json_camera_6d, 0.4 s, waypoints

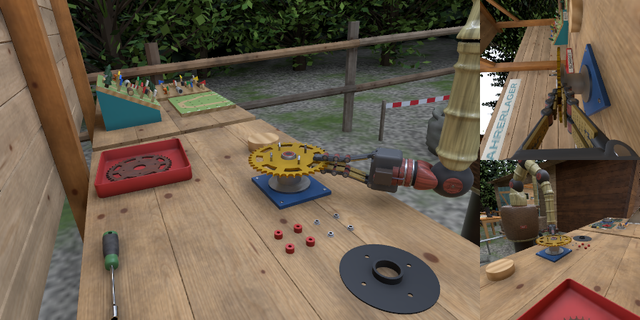R 202 4 795, -91 -13 39, 5 90 43, 6. Base. Camera 435, -8 -91 -41
{"arm": {"position": [0.202, 0.004, 0.795], "rotation": [0.407, -0.408, 0.817, 0.052, 0.903, 0.425], "gripper": 0.006}, "base": [0.000, 0.000, 0.000]}

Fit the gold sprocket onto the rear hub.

{"arm": {"position": [0.203, 0.004, 0.795], "rotation": [0.406, -0.410, 0.817, 0.049, 0.902, 0.429], "gripper": 0.020}, "base": [0.000, 0.000, 0.000]}
